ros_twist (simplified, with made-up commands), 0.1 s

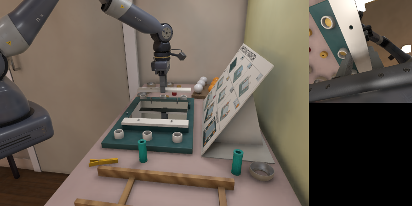R 593 -193 100, 0 -1 -100, -86 -51 1, 37. Base. Camera -58 -734 375, 68 63 -37, 66 -75 -5

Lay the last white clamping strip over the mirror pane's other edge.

twist: {linear: {x: 0.007, y: 0.000, z: -0.089}, angular: {x: 0.00, y: 0.00, z: 0.00}}
gripper: {position: 0.027}
cmd_vel: {linear: {x: 0.000, y: 0.000}, angular: {z: 0.00}}
